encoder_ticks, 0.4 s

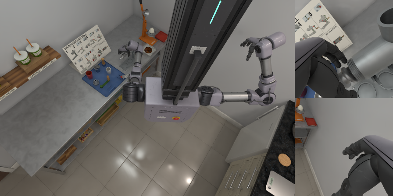R joints 59 95 118 105 -107 30, 314 -486 677, 0 0 -100, 100 0 0, 96, tips 15 -12 123, 26 105 124, 5 106 125, -16 106 122, -40 102 103. L joints 44 -3 51 -33 -73 57, 687 318 177, 1 0 -100, -62 -79 0, 60, tips 15 -10 124, 24 -85 126, 5 -85 126, -14 -85 122, -36 -83 109. Torso joints 689. Base. Camera -467 182 1475, 46 -6 -88, 1 -100 7
2722,3128,3396,3242,827,2385,96,15,-12,123,26,105,124,5,106,125,-16,106,122,-40,102,103,2546,2012,2628,1677,1218,2701,60,15,-10,124,24,-85,126,5,-85,126,-14,-85,122,-36,-83,109,689,0,0,2048

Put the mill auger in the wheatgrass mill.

2731,3117,3396,3238,814,2389,96,15,-12,123,26,105,124,5,106,125,-16,106,122,-40,102,103,2499,2028,2715,1696,1187,2672,59,15,-9,124,24,-84,126,5,-83,126,-14,-84,122,-36,-84,109,689,0,0,2048
